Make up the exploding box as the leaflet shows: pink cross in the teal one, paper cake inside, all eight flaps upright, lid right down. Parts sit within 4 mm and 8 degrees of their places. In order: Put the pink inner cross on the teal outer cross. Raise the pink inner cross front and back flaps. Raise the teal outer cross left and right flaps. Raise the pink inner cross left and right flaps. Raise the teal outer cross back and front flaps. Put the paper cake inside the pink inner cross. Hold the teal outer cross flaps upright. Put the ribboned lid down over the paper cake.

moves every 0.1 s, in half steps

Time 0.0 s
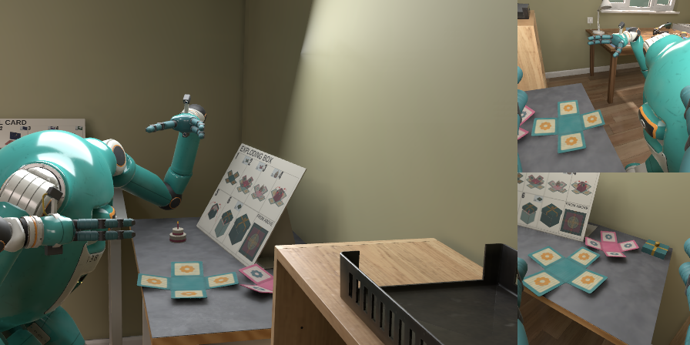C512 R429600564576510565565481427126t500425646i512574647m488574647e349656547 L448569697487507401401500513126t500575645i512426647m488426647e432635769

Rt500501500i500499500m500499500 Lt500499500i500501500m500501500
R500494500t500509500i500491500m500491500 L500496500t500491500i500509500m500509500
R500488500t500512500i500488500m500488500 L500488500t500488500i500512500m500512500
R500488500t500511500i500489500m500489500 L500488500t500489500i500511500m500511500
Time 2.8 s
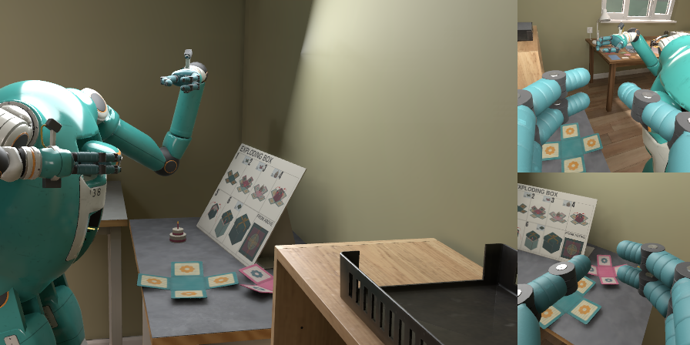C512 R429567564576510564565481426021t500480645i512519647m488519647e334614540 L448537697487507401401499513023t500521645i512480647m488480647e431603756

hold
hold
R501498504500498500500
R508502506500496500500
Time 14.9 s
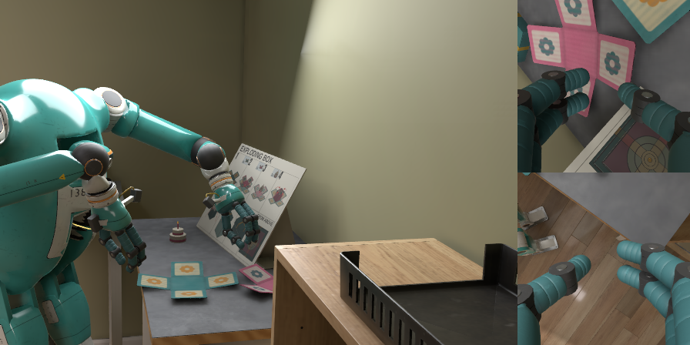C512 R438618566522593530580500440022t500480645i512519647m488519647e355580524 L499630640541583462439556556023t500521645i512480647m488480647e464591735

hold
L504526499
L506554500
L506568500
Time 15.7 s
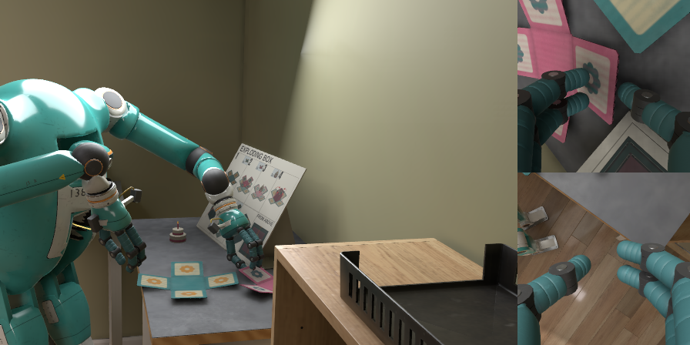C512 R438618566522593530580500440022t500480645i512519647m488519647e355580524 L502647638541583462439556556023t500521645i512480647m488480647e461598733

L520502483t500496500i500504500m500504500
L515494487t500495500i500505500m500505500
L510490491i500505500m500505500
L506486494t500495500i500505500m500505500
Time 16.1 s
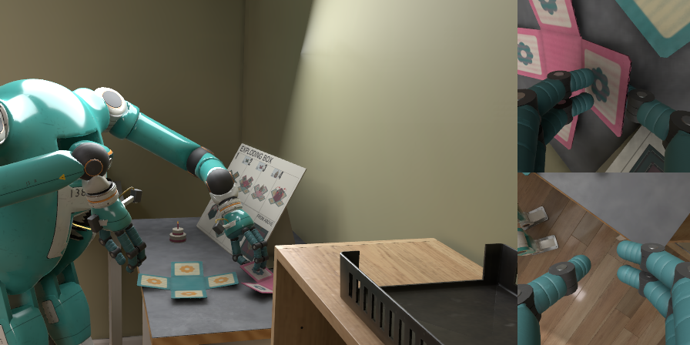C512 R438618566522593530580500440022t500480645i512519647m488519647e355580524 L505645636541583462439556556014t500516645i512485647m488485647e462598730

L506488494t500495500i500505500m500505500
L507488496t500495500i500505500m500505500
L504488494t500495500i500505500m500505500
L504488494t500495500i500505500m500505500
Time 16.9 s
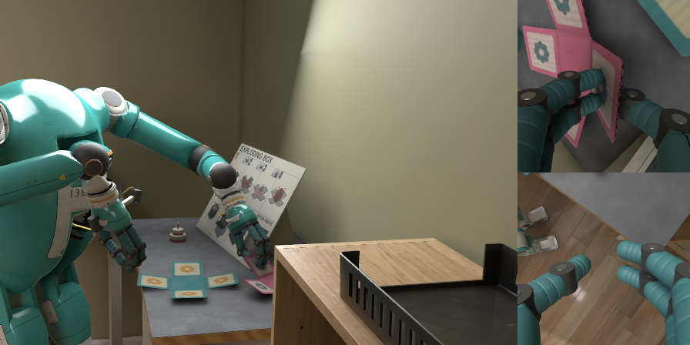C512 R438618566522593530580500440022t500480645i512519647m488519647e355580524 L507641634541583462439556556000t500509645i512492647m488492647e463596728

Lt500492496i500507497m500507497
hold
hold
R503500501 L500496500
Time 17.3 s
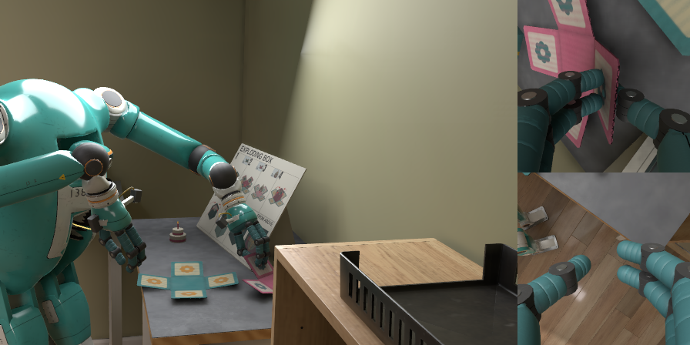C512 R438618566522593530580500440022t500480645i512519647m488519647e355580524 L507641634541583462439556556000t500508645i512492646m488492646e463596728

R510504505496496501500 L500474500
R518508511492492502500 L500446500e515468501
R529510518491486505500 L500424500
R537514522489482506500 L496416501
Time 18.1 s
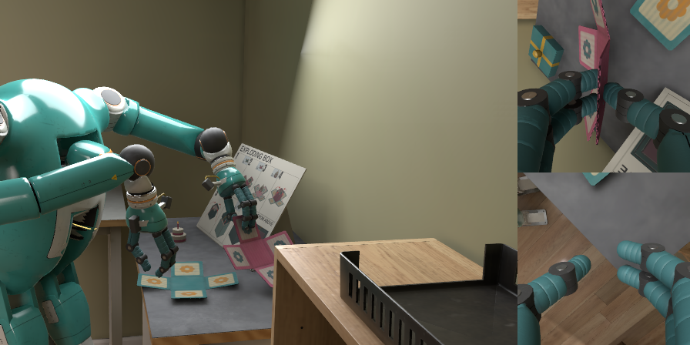C512 R452624574510598518592498460022t500480645i512519647m488519647e377583530 L497618636537580453449560562000t500507644i512492646m488493646e466585734

R542516526485480507500 L420514518492536496500
R544514526487480506500 L420514518491538497500
R544516526487480504500 L420516518491538497500
R542516524485482505500 L421516515491536497500
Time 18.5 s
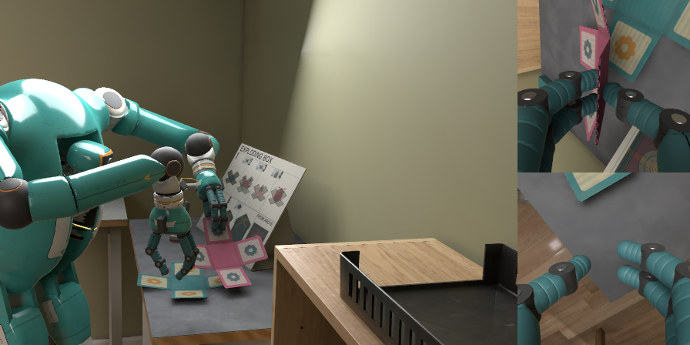C512 R461627579504600509597499475022t500480645i512519647m488519647e392582538 L478621639524576439470565569000t500507644i512492646m488493646e460588747

R539516523485482505500 L421516515491536497500
R537514522489484504500 L423514517492536496500e477492545
R528510516490488503500 L437512512492530496500e482490535
R518506511494492502500 L454508509495520497500
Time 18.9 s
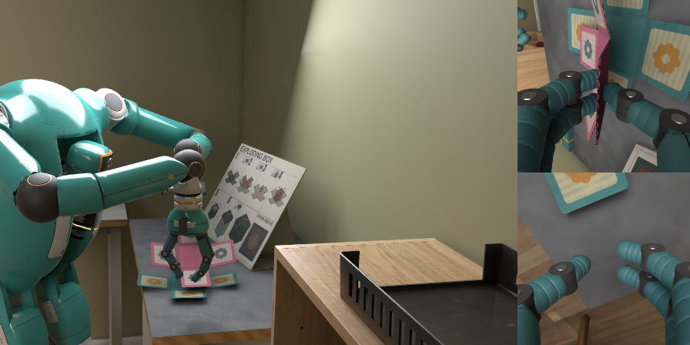C512 R468630583500600501599500485022t500480645i512519647m488519647e402581545 L464624642513572431487570570000t500507644i512492646m488493646e455587756

R510502505496496501500 L476504504497512499500
R503502501
hold
hold
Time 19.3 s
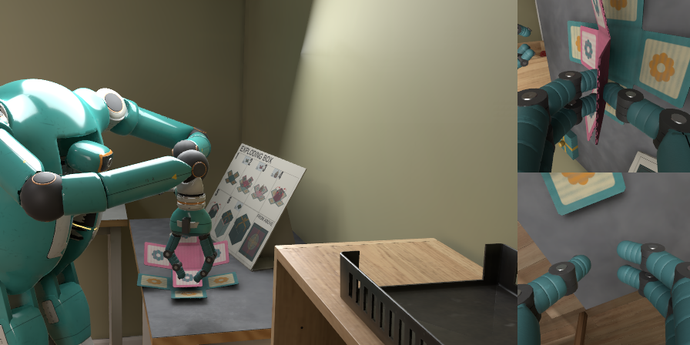C512 R469630583500600500599500486022t500480645i512519647m488519647e404581547 L461624642509571430491571570000t500507644i512492646m488493646e455587758

L505522496492500501500
L508544491484500501500
L508556491484500501500
L506558492485500501500
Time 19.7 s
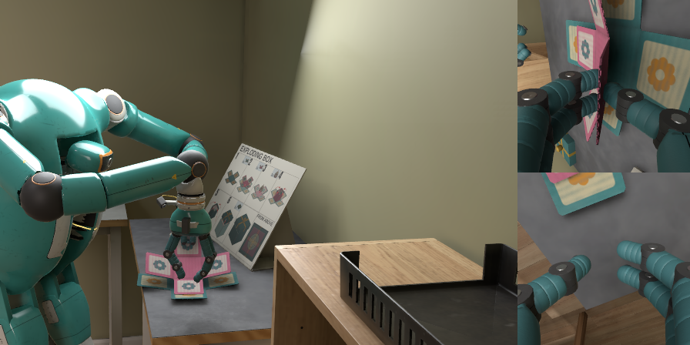C512 R469630583500600500599500486022t500480645i512519647m488519647e404581547 L463634641509564423491577563000t500507644i512492646m488493646e450592759

L503552495t500495498i500507497
L499542498496500499500
L502532499
L501528502t500496499i500505498m500505498
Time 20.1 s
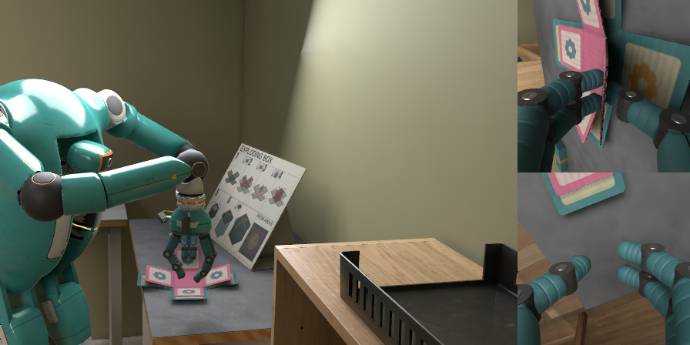C512 R469630583500600500599500486022t500480645i512519647m488519647e404581547 L463642640509561421491579560000t500507644i512493646m488493646e447598759

L501516502t500499499i500501499m500502499
Lt500501500i500499500m500499500
L500500500t500502499i500497500m500498500
Lt500503500i500496500m500496500
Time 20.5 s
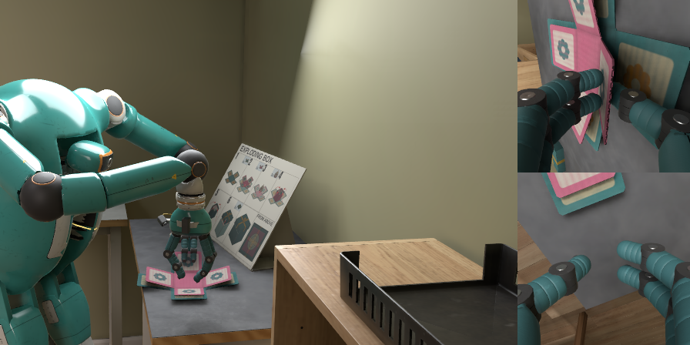C512 R469630583500600500599500486022t500480645i512519647m488519647e404581547 L463644640509561421491579561001t500509644i512491646m488491646e446599759

Lt500504500i500495500m500495500
Lt500509500i500491500m500491500
Lt500508501
Lt500506501
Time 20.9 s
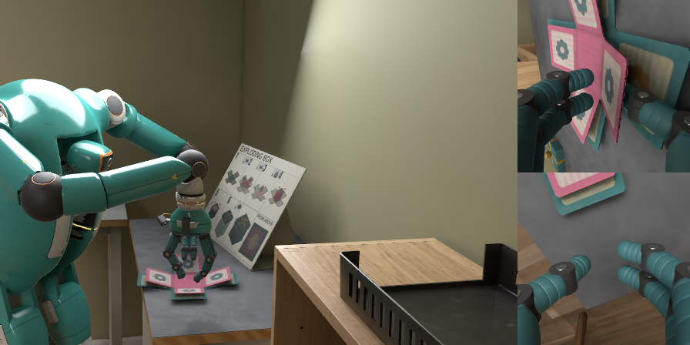C512 R469630583500600500599500486022t500480645i512519647m488519647e404581547 L463644640509561421491579561018t500518645i512483646m488483646e446599759

Lt500503501
hold
L499500504
L499500511m500499500
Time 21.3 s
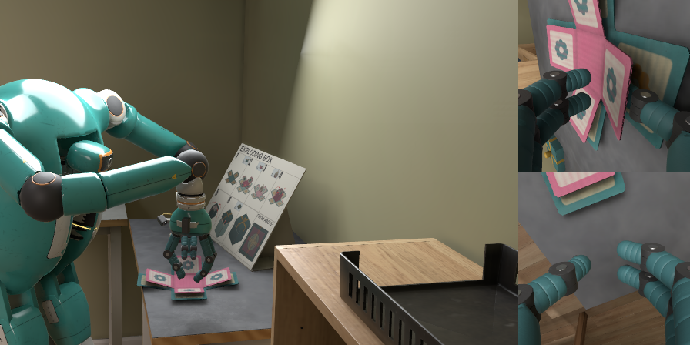C512 R469630583500600500599500486022t500480645i512519647m488519647e404581547 L463644641509561421491579561021t500519645i512482646m488482646e446598760

L497500518
L498500520
L498500520
L495500518
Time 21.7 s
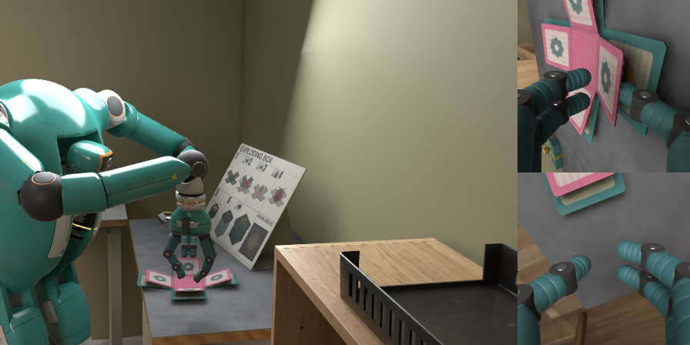C512 R469630583500600500599500486022t500480645i512519647m488519647e404581547 L462644645509561421491579560021t500520646i512481646m488481646e445596763

L497502518
L499502515
hold
hold
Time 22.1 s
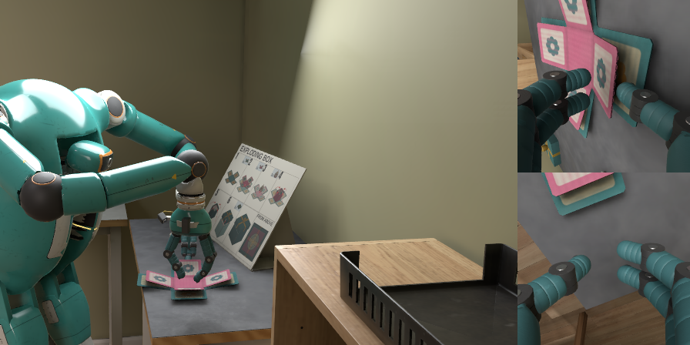C512 R469630583500600500599500486022t500480645i512519647m488519647e404581547 L462644648509561421491579561021t500520646i512481646m488481646e444594766

hold
R501500502 L499474503
R501502504 L497450505503496501500
R499502504 L497454503505486509500
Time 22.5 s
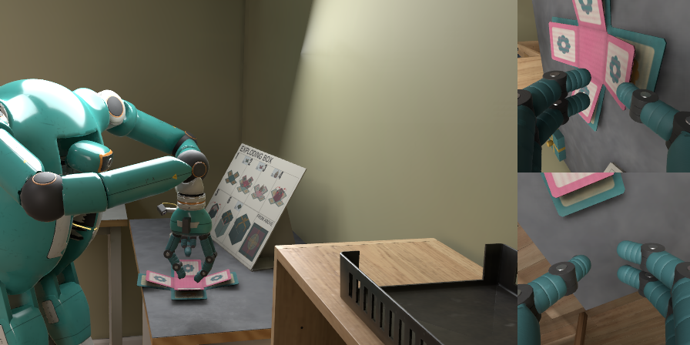C512 R469630584500600500599500486022t500480645i512519647m488519647e404581547 L462637648510562422489578561021t500520646i512481646m488481646e444591767

R499502504 L497474503509476514500
R499502504 L498488501509470516500
R499502504 L500496500509468516500
R500504506 L498500501509468516500
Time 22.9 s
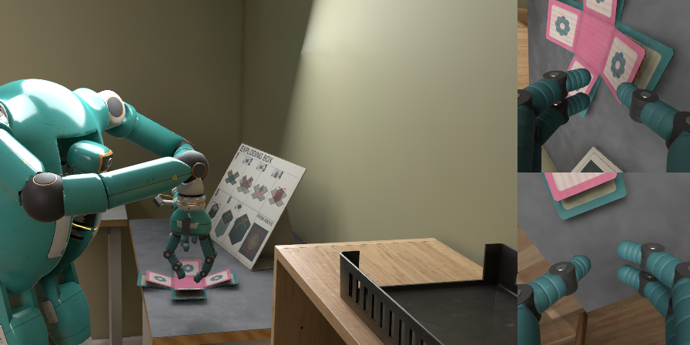C512 R469631585500600500599500486022t500480645i512519647m488519647e404581547 L462635649519569430466571561021t500520646i512481646m488481646e443596764

R500504506 L498498501509468516500
R500502506 L499498498509470516500
R500502506502498499500 L499498498509470516500
R498504507 L497500499511470515500
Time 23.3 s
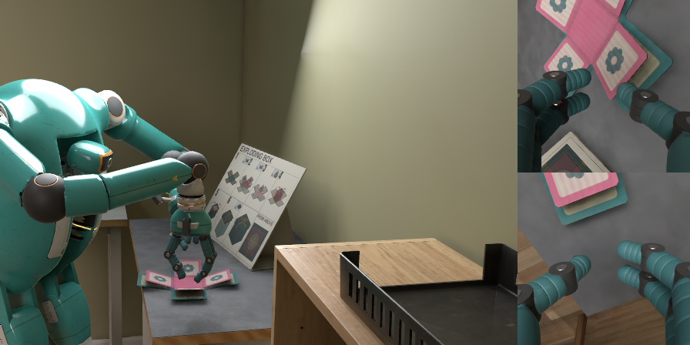C512 R469631586500600500599500487022t500480645i512519647m488519647e404582548 L461635649524575439447563556021t500520646i512481646m488481646e444603758

R498504507 L499500498511470515500
R499504509 L499500498509470516500
R501504508 L500500500509468516500
R499506509 L500500500510470518500
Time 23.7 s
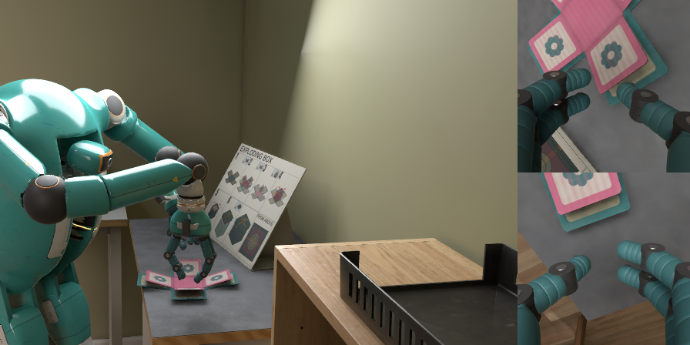C512 R468632588500600500599500487022t500480645i512519647m488519647e404583548 L461635649528584453425550544021t500520646i512481646m488481646e447608749

R499506509 L499500498512470517500
R499504509 L499498498511470515500
R501504508 L499498498509470516500
R501504508 L500500500509470516500
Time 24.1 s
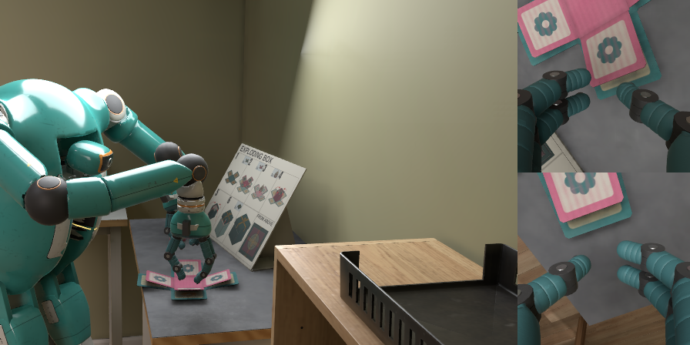C512 R468633590500600500599500487022t500480645i512519647m488519647e405583549 L461635649526590465412537529021t500520646i512481646m488481646e449610739

R498504507 L500500500511470515500
R498504507 L500500500511470515500e521492462
R500504506 L499500498509470516500e527480468
R500502506 L502500499509468516500e529476472
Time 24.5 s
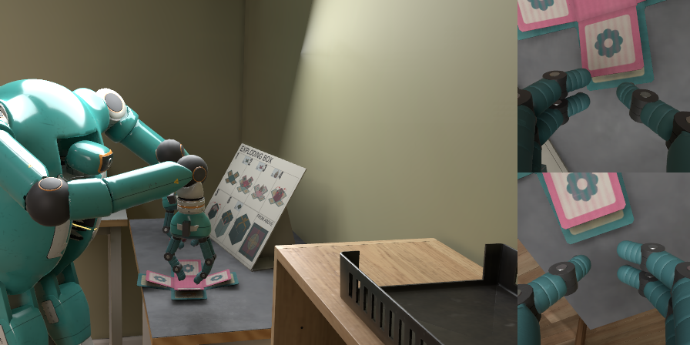C512 R468634591500600500599500487022t500480645i512519647m488519647e405584550 L461635649522595478403524510021t500520646i512481646m488481646e453609731

R499502504 L501500497510468518500e527474472
R499502504 L499500498510470518500e525474475
R499504504 L500498500509470516500e522474478
R499504504 L500500500509470516500e521476481
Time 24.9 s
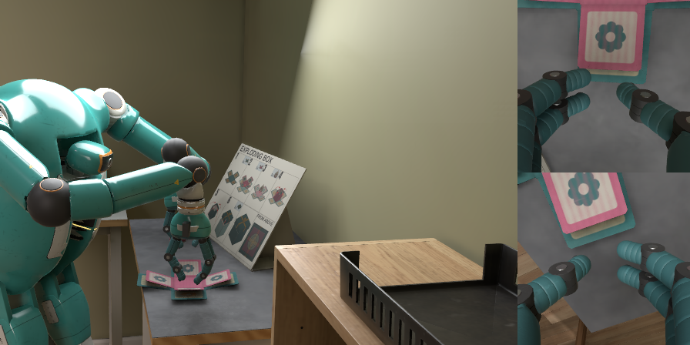C512 R468635592500600500599500487022t500480645i512519647m488519647e405585550 L461635649514598488401513490021t500520646i512481646m488481646e459604725

R499500504 L502500499509470516500e519474481
R499502504 L502500499510470518500e520474483
L502500499509472516500e518474486
R499502503 L500500500508478512500e513480489
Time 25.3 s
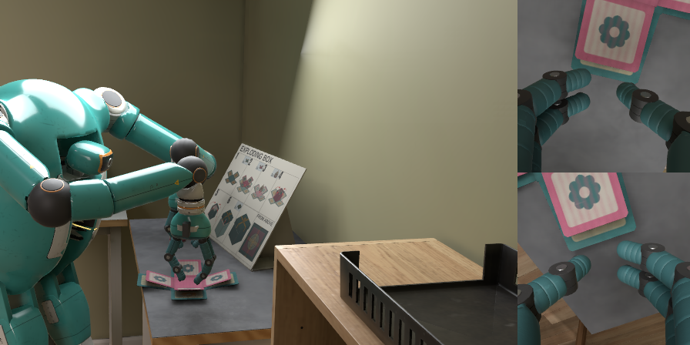C512 R468635593500600500599500487022t500480645i512519647m488519647e406585551 L461635649504600498405503469021t500520646i512481646m488481646e463598722

L500498500505484509500
L500500500e503492497
L500502500501498502500
hold
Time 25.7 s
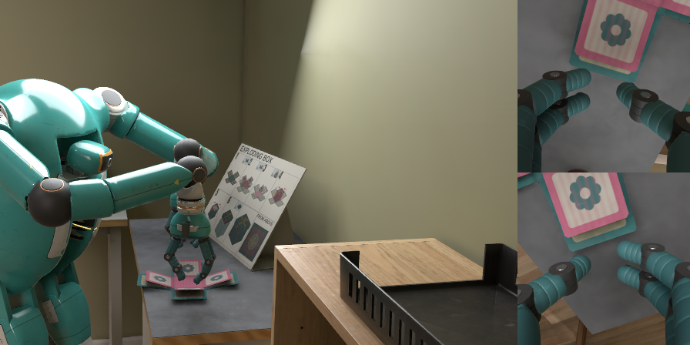C512 R468635593500600500599500487022t500480645i512519647m488519647e405585551 L461635649500600500407500462021t500520646i512481646m488481646e464596721

hold
R500510500 L499508504e502496508
R499520498499498498500 L499520509e503494516
R497530499 L499530511e502490520
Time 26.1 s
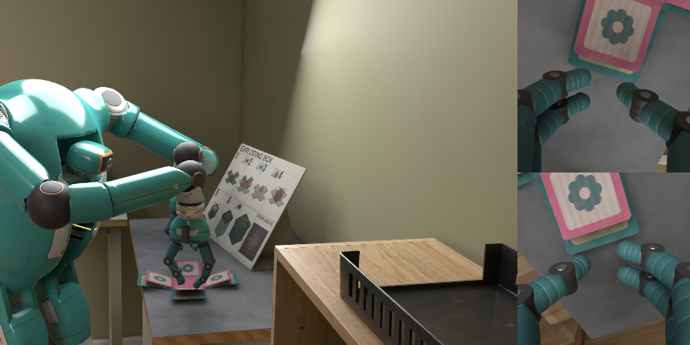C512 R467638593500600500599500488022t500480645i512519647m488519647e405586551 L460638651500600500407500462021t500520646i512481646m488481646e464596723

R499532498498498501500 L499534511e503486522
R500530500 L500532506e503488516
R499528503500498500500 L499530503e501496508
R499520503 L500522500e499500504
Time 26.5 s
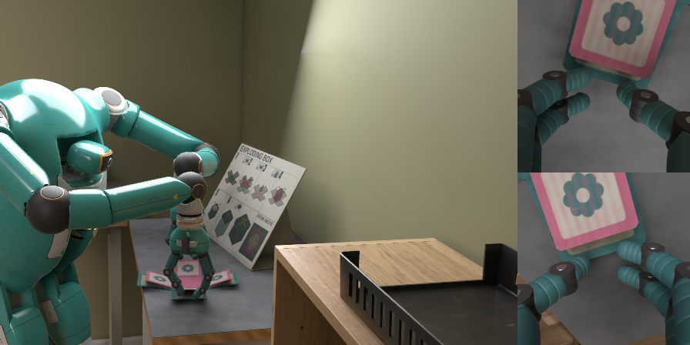C512 R467644593500600500599500489022t500480645i512519647m488519647e404589552 L460645652500600500407500462021t500520646i512481646m488481646e465594725

R501514502 L499516498
R499508504 L500510494
R500504506 L501504491
R500500506 L502500493
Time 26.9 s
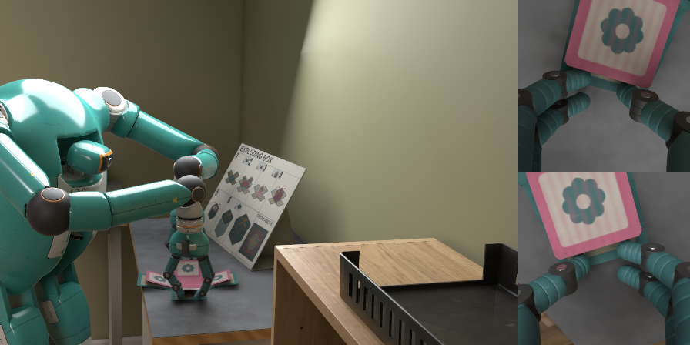C512 R467646594500600500599500489022t500480645i512519647m488519647e404590552 L461647651500600500407500462021t500520646i512481646m488481646e465594725

R499500504 L502500493
R499500504
R499498504 L499498496
R498492507 L500490494t500501500
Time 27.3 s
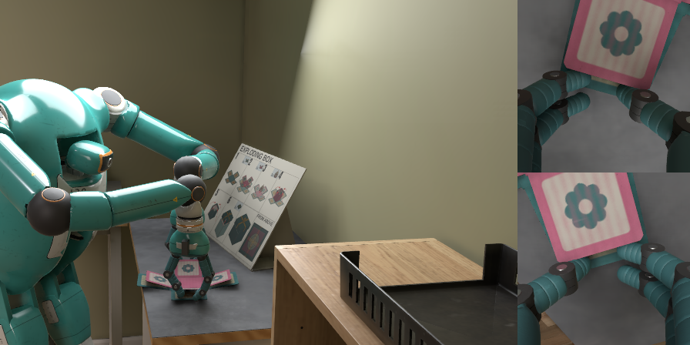C512 R467645595500600500599500489021t500481645i512519647m488519647e404590553 L461646650500600500407500462021t500519645i512481646m488481646e465594724

R499484511t500499500 L501482489
R498482513 L502480487
R499482515502498499500t500498501 L501480485498502501500
R497484518504496501500 L501482485496502499500
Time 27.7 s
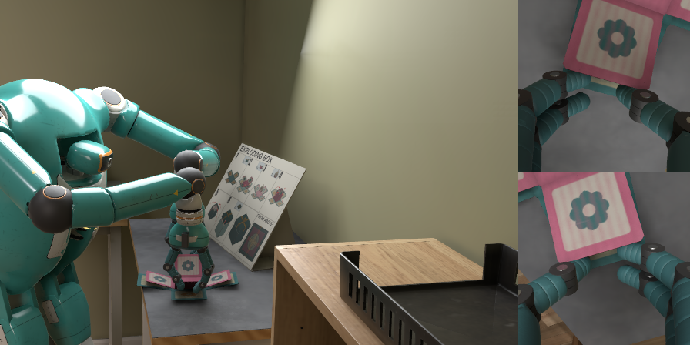C512 R467642597501600500599499490021t500481645i512519647m488519647e405589553 L461642647500600500407500463021t500519645i512481646m488481646e466593721

R497488518509496501500 L501486485491502499500t500502500
R497490518513498502500 L501488483487504498500
R497492516518498503500t500499500 L503490482482504497500
R498492520520498502500 L504492480480502496500t500502501
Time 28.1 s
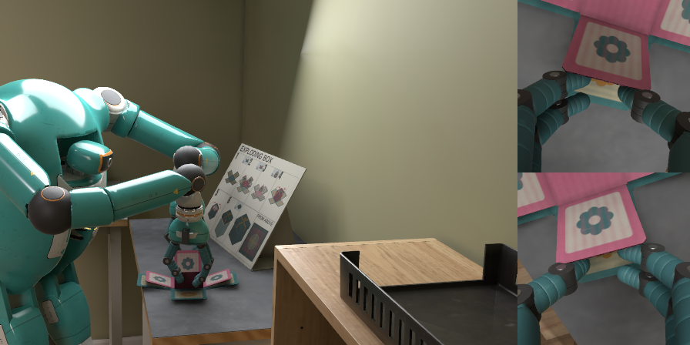C512 R466639601498599511600502493022t500480646i512519647m488519647e405589553 L461639643501599488406497466022t500521645i512481646m488481646e466593723

R497494524522498503500 L503494476478500497500t500501501
R497496528524500503500 L503496472472500497500
R494502527524500503500 L502500474469500495500e476530531
R496504527522500503500 L503502476469500495500e473534532
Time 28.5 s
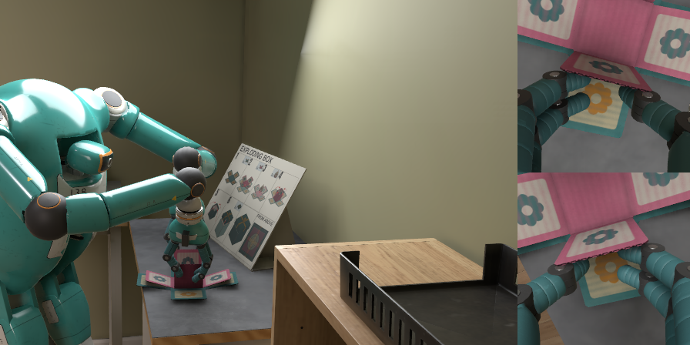C512 R465638608496596528600506494023t500479646i512519647m488519647e403592553 L462639637504595468406493467023t500522646i512481646m488481646e463597728

R497504524518500503500 L503504478472500497500t500499500e476530531
R497506522513500502500 L504508480472500497500e478526530
R498506520513500502500t500501500 L502510480473500496500i500500501e476524529
R497508518513500502500 L502508480476500497500i500499501
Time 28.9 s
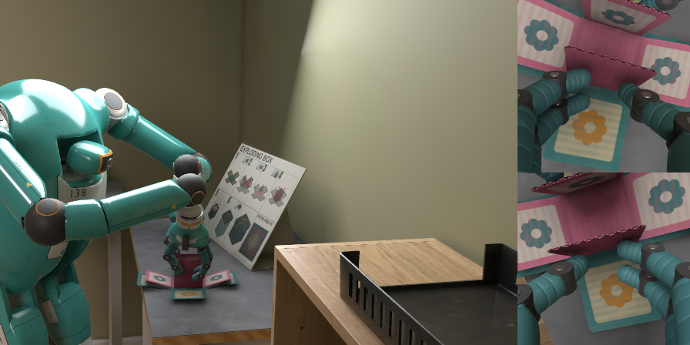C512 R464639613494592539600508495023t500479646i512519647m488519647e402596554 L463640632507586450406489469023t500521646i512481647m488481646e458603734

R497512518511500501500 L503510482480500498500
R498512513506500500500 L503512489489500497500
R500506506 L500508494
R499504503
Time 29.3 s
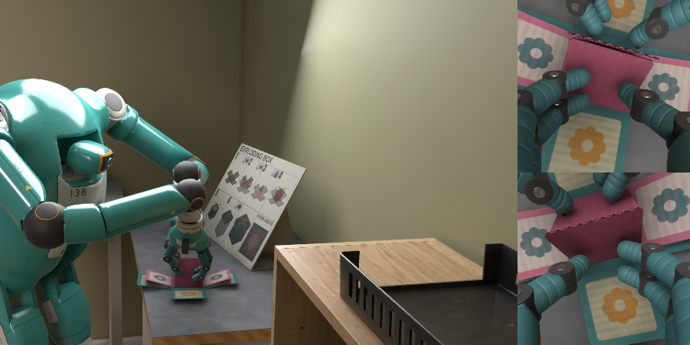C512 R464641615494590543599509495022t500480646i512519647m488519647e401598555 L463642630508582444406488470023t500521646i512481647m488481646e454606736

L499502498
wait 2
Li500500499
R501500496498500501500i500499500 L499500503503500501500t500499499
R501496489496500501500 L499496509505500503500
